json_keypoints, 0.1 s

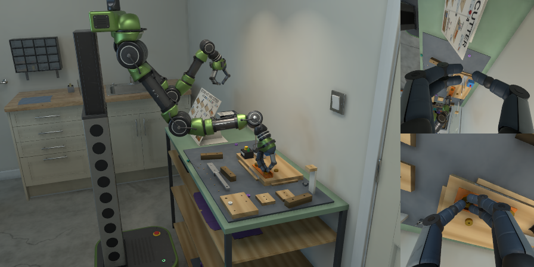R 625 -448 73, 1 -1 -100, -45 89 -1, 3, tips 0 -12 146, 12 8 145, -12 9 146. L 603 134 358, 3 -12 -99, 97 26 0, 15, tips 0 16 130, 12 -15 131, -12 -16 130. Base. Camera -39 -1781 778, 24 91 -34, 96 -27 -3
{"right": {"points": [623.9, -447.2, 192.8, 630.4, -458.6, 73.0, 620.0, -437.8, 72.7], "thumb": [0.0, -11.7, 145.7], "index": [11.5, 8.0, 145.5], "middle": [-11.5, 9.3, 145.5]}, "left": {"points": [599.3, 148.4, 477.5, 619.8, 139.0, 358.3, 586.2, 129.9, 358.4], "thumb": [0.0, 16.4, 129.8], "index": [11.5, -15.3, 130.5], "middle": [-11.5, -15.7, 130.3]}, "base": [0.0, 0.0, 0.000]}

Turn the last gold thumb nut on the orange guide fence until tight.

{"right": {"points": [625.1, -446.7, 187.1, 623.7, -460.7, 67.3, 626.0, -437.3, 66.9], "thumb": [0.0, -11.0, 145.2], "index": [11.5, 9.7, 146.6], "middle": [-11.5, 9.9, 146.7]}, "left": {"points": [600.4, 147.9, 477.2, 621.1, 138.5, 358.1, 586.9, 129.2, 358.1], "index": [11.5, -15.8, 130.4], "middle": [-11.5, -15.8, 130.3]}}
